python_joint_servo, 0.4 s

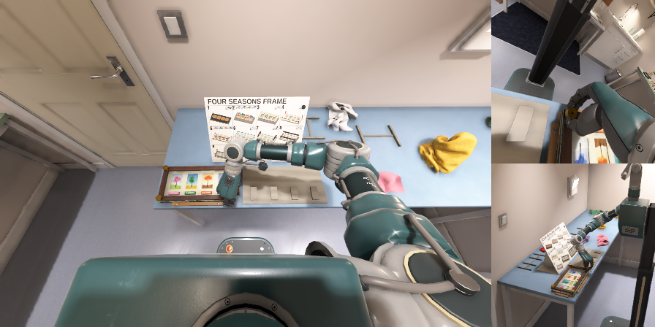R joints 56 21 -93 93 94 -76 -93, 318 49 832, 1 0 -100, -95 33 -1, 16, tips 13 32 124, 23 62 124, 6 64 126, -10 40 60, -21 40 55. Torso joints 793. Base. Head 0 62. Camera 119 -1 1495, 47 0 -88, 0 -100 0
arm.servo_j([0.975, 0.363, -1.625, 1.617, 1.643, -1.333, -1.630])
arm.gripper.move(0.016)
arm.move_thumb(0.013, 0.032, 0.124)
arm.move_index(0.023, 0.062, 0.124)
arm.move_middle(0.006, 0.064, 0.126)
arm.move_ring(-0.010, 0.040, 0.060)
arm.move_little(-0.021, 0.040, 0.055)
torso.move(0.793)
base.move(0.000, 0.000, 0.000)
head.move(0.001, 1.081)

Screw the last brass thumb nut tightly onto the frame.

arm.servo_j([0.847, 0.598, -1.562, 1.882, 1.316, -0.890, -0.809])
arm.gripper.move(0.000)
arm.move_thumb(0.019, 0.052, 0.117)
arm.move_index(0.022, 0.058, 0.122)
arm.move_middle(0.006, 0.051, 0.120)
arm.move_ring(-0.010, 0.041, 0.057)
arm.move_little(-0.021, 0.041, 0.052)
